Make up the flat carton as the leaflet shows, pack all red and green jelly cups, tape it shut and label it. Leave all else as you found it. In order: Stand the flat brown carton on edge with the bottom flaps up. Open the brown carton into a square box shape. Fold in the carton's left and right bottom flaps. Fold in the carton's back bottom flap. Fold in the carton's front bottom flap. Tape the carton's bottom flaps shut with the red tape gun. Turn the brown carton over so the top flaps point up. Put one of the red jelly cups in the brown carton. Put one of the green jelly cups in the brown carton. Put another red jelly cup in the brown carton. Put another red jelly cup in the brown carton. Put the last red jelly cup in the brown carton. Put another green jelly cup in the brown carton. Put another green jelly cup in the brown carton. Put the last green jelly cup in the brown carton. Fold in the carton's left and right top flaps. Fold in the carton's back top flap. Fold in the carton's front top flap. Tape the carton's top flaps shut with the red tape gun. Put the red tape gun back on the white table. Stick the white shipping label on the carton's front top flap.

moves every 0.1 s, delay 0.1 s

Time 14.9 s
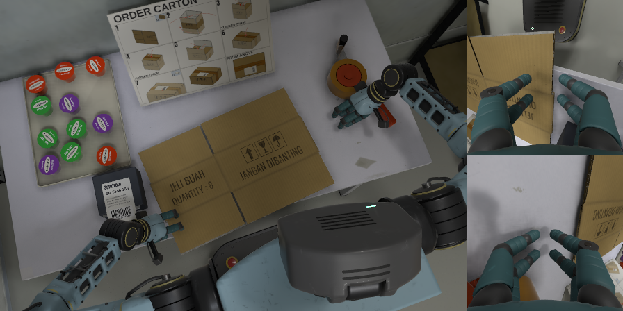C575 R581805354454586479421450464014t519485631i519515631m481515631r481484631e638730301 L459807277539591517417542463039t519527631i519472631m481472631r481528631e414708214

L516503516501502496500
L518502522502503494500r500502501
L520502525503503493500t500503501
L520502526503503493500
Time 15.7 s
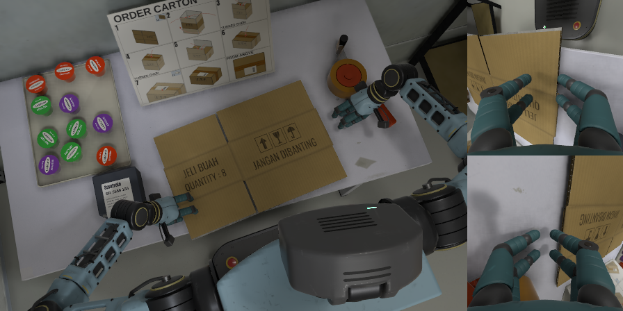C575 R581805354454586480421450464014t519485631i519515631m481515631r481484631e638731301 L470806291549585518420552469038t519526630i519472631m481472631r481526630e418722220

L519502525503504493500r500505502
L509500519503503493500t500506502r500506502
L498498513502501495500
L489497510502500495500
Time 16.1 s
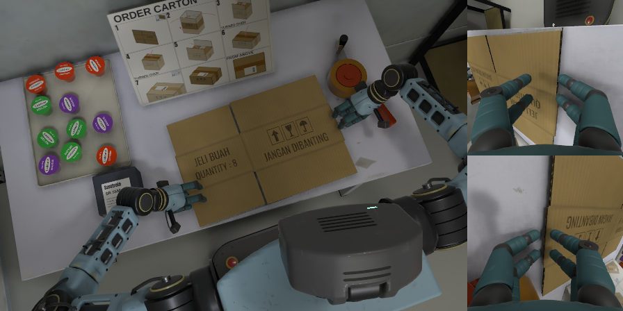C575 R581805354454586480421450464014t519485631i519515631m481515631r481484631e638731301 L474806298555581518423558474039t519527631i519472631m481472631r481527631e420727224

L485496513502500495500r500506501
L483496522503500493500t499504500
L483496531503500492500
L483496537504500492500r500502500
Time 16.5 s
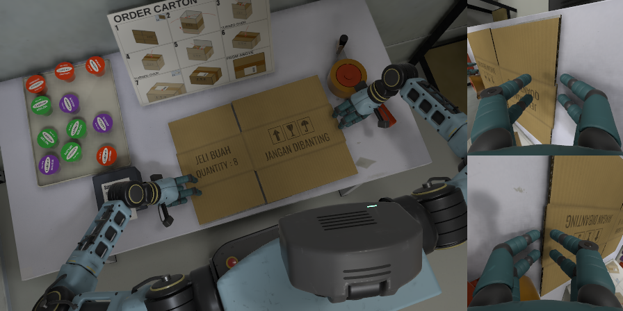C575 R581805354454586480421450464014t519485631i519515631m481515631r481484631e638731301 L469804306561576520428565476044t518532632i519472631m481472631r481531632e421729227

L485496535503500493500t500498499r500499499
L490497526503500495500t501496499r500497499
L494498515
Lr500497499
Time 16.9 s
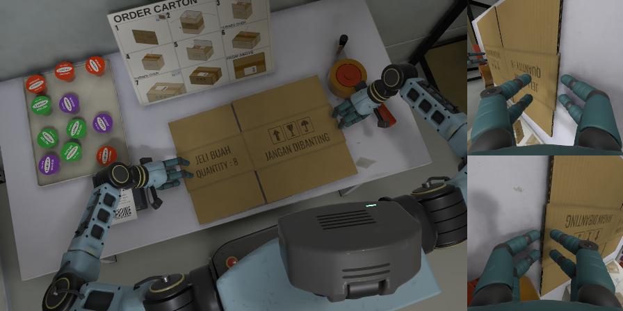C575 R581805354454586479421450464014t519485631i519515631m481515631r481484631e639730301 L465804316567571522433570478041t519529631i519472631m481472631r481530632e424734233

Lt500499500
hold
hold
R499501499500503500500 L500501499
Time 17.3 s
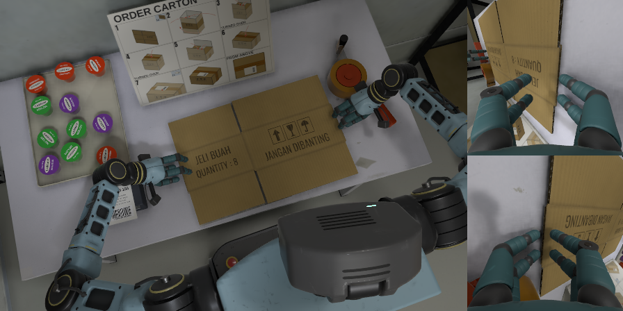C575 R581805354454586479421450464014t519485631i519515631m481515631r481484631e639730301 L465803316567571522433570478040t519528631i519472631m481472631r481528631e424734233

R499503498499507500500 L500503499500500499500
R498505497500510499500 L500504499
R498505497500510499500 L501505500500501499500
R498506497 L501506500
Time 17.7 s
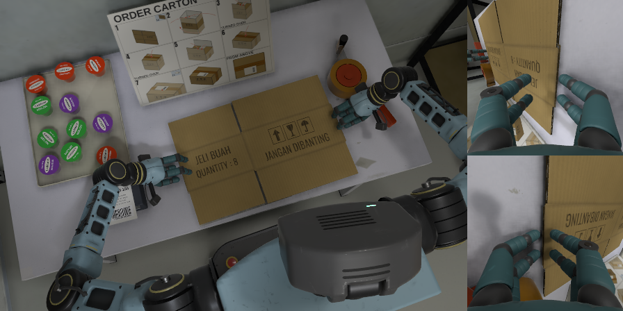C575 R581807354453587483418450472014t519485631i519515631m481515631r481484631e639730300 L465805316568570522433571478040t519528631i519472631m481472631r481528631e425734234

R499506498 L501507500
R499507498 L501507499
R500498500 L500499499
Lt500504501r500504501
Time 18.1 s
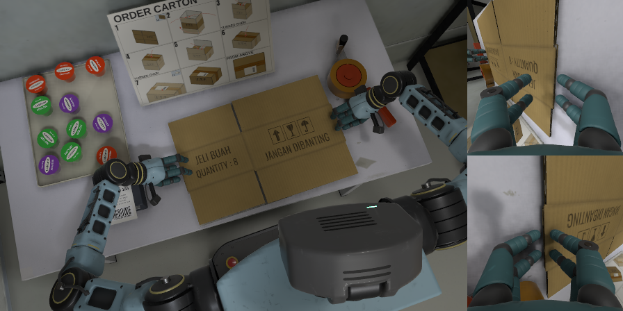C575 R580808353453587485417450474013t519486630i519515631m481515631r481486631e639731299 L465806316568570522433571478037t519525630i519472631m481472631r481525630e425735235

Rt500499501
Lt500504501r500503501
hold
hold
R498498497 L503499499
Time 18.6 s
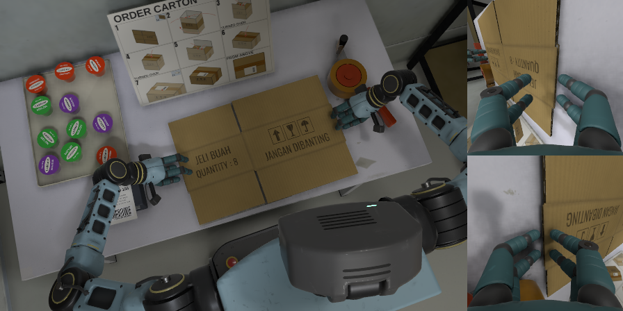C575 R580807354453587485417450474014t519485631i519515631m481515631r481485631e640731299 L465805316568570522433571478040t519528631i519472631m481472631r481528631e425735234

R495498496 L506499500
R491498495 L509499501t500503500r500502500
R490499495 L511499503r500501500
R491499496500500501500 L509495502r500499500
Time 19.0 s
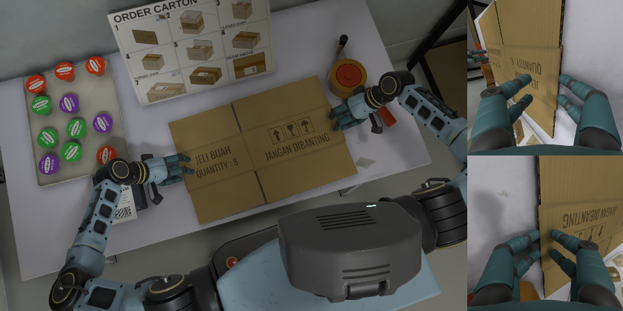C575 R578807352453587485417450474014t519484631i519515631m481515631r481484631e640731299 L467805317568570522433571478041t519529631i519472631m481472631r481529631e425735235

L506491501r500499500
R495500497r500502499 L504485501t500499500i500501500m500501500
R495500497t500503499r500503499 L504481501t500491498i500510498m500510498r500487497
R496499498499500503500t500504499r500504499 L504477500t500486497i500517496m500517496r500479495
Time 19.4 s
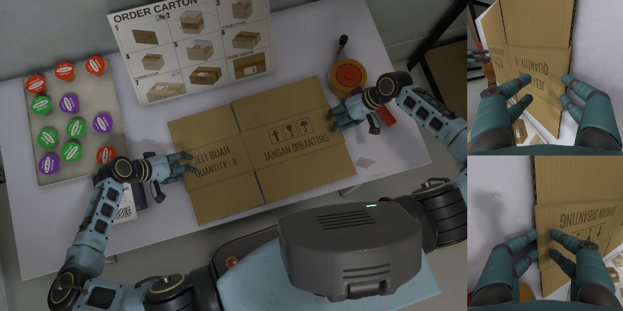C575 R577807352453587485417450474017t519481632i519515631m481515631r481482632e639731299 L468801317567571522432570478042t519532631i519473631m481473631r481532631e424734234

R497498499499500506500t500505498r500505499 L505474500t500491498i500509498m500509498r500487497
R498499499498500508500t500507498r500507498 L507470500501501497500t500495500i500502500m500502500r500491499
R497499498498500509500t500507498i500498500m500498500r500507498 L508469501502501494500t500498500i500496501m500496501
R497499498498500507500t500509497i500493497m500493497r500511496 L507477501i500497501m500497501
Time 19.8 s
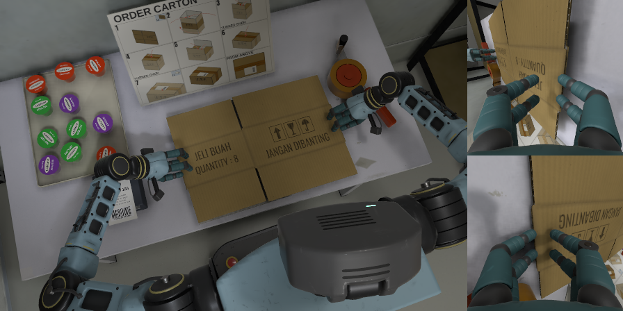C575 R577807352447583483421444475019t519480632i519515631m481515631r481480632e639732298 L468792317568570522433571478029t519527630i519482629m481482629r481527631e422730233

Rt500509497i500491497m500491497r500512496 L505488500502500495500
hold
Ri500496499m500496499 Lt500498500i500497501m500497501r500495499
Lt500499500i500496501m500496501r500497500
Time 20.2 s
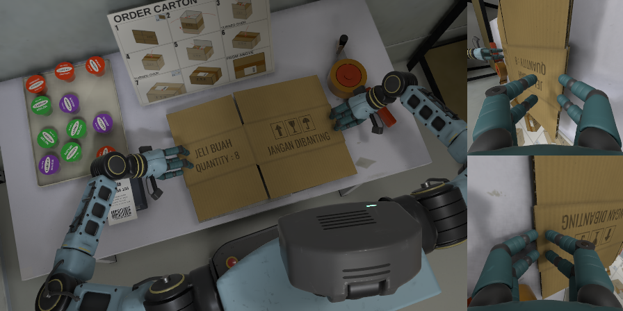C575 R577807352445581482422442475008t519483631i519506628m481506628r481483631e639732298 L469788318569568523435573479032t519528630i519480630m481480630r481528631e421729232

R496500498500500502500t500505499r500507498 L505498500501501497500t500500501i500495501m500495501r500498500
R493499497498500505500t500501500r500502500 L504488500503501492500i500495501m500495501r500498500
R490498496497500508500t500498500i500502500m500502500r500498500 L502476499505500486500t500499500r500497500
R488498495496500512500t500498500i500503500m500503500r500498500 L501465499506500480500t500496499i500499500m500499500r500494499
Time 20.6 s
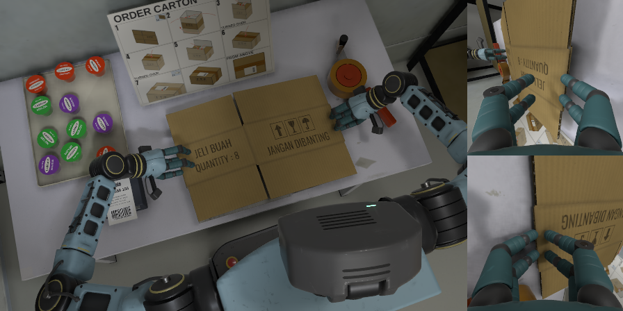C575 R577806352442579481425439476011t519479632i519506628m481506628r481480632e638733298 L469785318574563524440577481040t519531631i519475631m481475631r481532631e421729231

R488498495496500513500 L500458499507500477500t500492499i500505499m500505499r500488498
R490499495496500515500 L503455499508500476500e500500493
R489500495496500515500t500503499i500504502m500504502 L505454500508500475500t500494499
R488500495497500511500t500507498i500498500m500498500r500510497 L510454502509501475500r500494499
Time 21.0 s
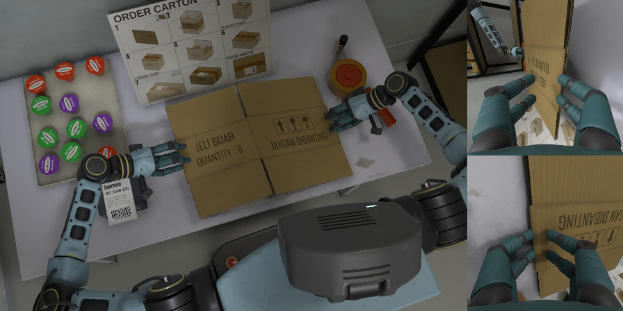C575 R573806351429567478437425480017t519477631i519510629m481510629r481477632e636736297 L469768318588537529464593488028t519524630i519479630m481479630r481523630e421728228

R486499494498500506500t500511496i500491497m500491497r500517494 L513454503509501474500
R484499494t500514496i500485494m500485494r500521493 L519456505509501473500t500502500i500499500m500499500r500499500
R484499494t500511496i500489495m500490495r500517494 L524459506509500473500t500504501i500497500m500497500r500502501
R486499495t500504499i500499500m500499500r500508498 L531466508508500474500i500496500m500496500r500504501
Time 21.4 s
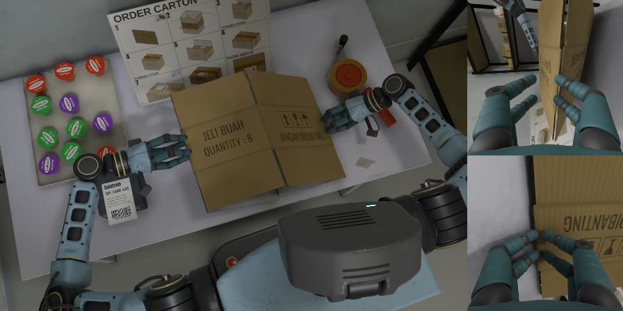C575 R569806349427564477439424481000t519486629i519500625m481500625r481487629e634738297 L474754319595511531490599497026t519521629i519479630m481479630r481521629e424733227

R489499496t500501501i500504503m500503503r500503500 L536473510508500477500t500507502i500496501m500496501e527532509
R489499496m500503503 L542479512505500483500t500505502
R487499495t500501500i500505503m500505503r500503499 L546484514503500491500i500498501m500498501
R484499494t500501500i500507504m500507504r500503499 L550488514500500501500t500507502r500507502
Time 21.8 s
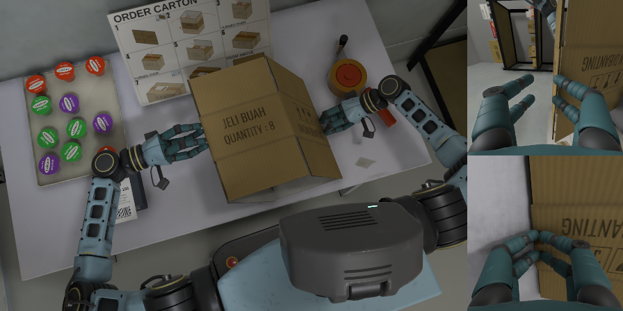C575 R566806348427565477438424480000t519482631i519498625m481498625r481483631e634739297 L489744324595489530511599504026t519517628i519475631m481475631r481517628e431742231

R483499494t500501500i500509505m500509505r500503499 L551492515498500507500i500499500m500499500
R486500495t500498501i500519505m500519505r500497501 L550493515497500511500t500508501i500497500m500497500r500508502
R489499495t500498501i500520504m500520504 L551496515496500512500r500506501e500497526
Ri500521503m500520502 L545500512497500510500r500506501e501497525
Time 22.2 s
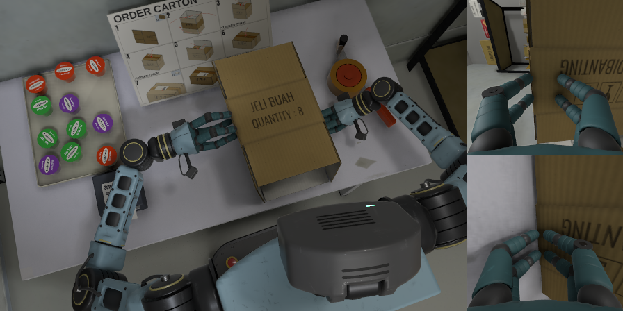C575 R561806347427564477439423480016t519482631i519515630m481515631r481483631e632740297 L506743330595501530499600500039t519528631i519472631m481472631r481526630e433743238

R498499498i500516502m500516501 L529501507r500505501
hold
hold
Ri500503501m500503501 Lt500500501r500502501
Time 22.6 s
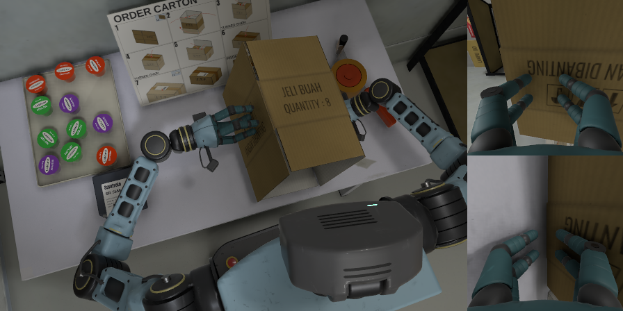C575 R561806347427564477439423481026t519482631i519524631m481524631r481482631e632740297 L511744331595505530495600499040t519528631i519472631m481472631r481529631e433742242

Ri500501501m500501501 L504500500
R500500500i500500501m500500501 L517503505499500502500
R503500501i500499501m500499501 L533507510499500504500
R511500503i500499500m500499501 L548514515498500506500r500501500
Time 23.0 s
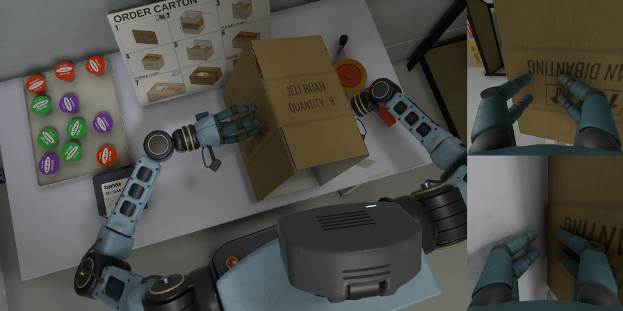C575 R562806347427564477439423481024t519482631i519523632m481522632r481482631e632740297 L518745333595508530493600498039t519528631i519472631m481472631r481528631e435743245

R521499506i500498500m500498501 L556521517498500508500
R527498508i500498499m500499500 L558527517497500508500e525504536
R530498509i500499500m500499500 L554530515498499508500t500502500
R531498509 L547532513498499507500t500503500r500504501
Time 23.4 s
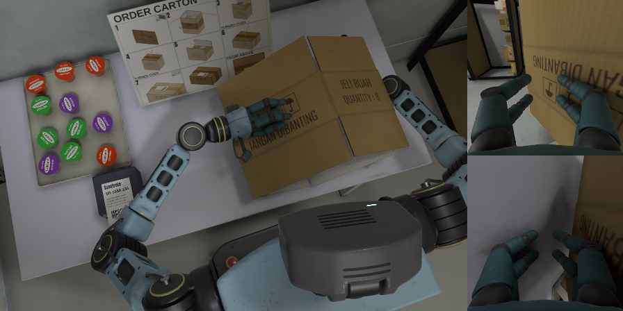C575 R570806350426563477440423481020t519482631i519519631m481519632r481482631e634739297 L535753339594516530485599495038t519526631i519472631m481472631r481527631e443745257

R529499508 L538530510499500505500t500503500
R521499506i500500499m500500499 L524521506499500503500
R508499502 L506510500
R487499495 L475499491500499499500t500501500
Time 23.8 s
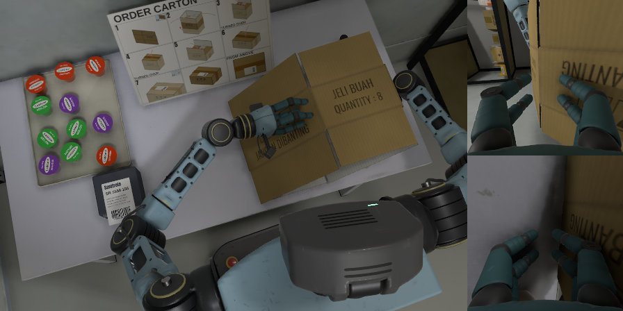C575 R578806352426564477439423481019t519482631i519517631m481518631r481482631e634737298 L544761342593521529480598494040t519528631i519472631m481472631r481528631e451747262

R470496490500500503500i500501500 L449494482501499496500t500501500
R465489488498500508500 L432495477502500494500e469499459
R471481489496500514500 L431501476503500493500e474499458
R483475493495500516500 L440509480503501494500t500499500r500501500e482499465
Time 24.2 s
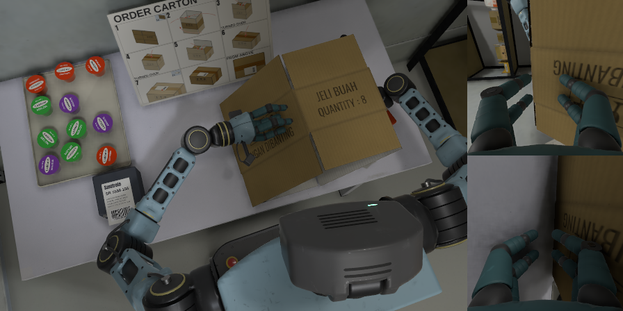C575 R567802349420555475448417483020t519482631i519518631m481518631r481482631e633740297 L523760335594514531486599495041t519529631i519472631m481472631r481530632e441746250

R493474497494500517500 L450513483502500495500r500500499e489501472
R498473499495500516500 L456515485501501496500r500499499e492500478
R496471498494499518500 L457520485501500495500e496501480
R489465495492500525500 L454532484502500493500r500499500e503505484
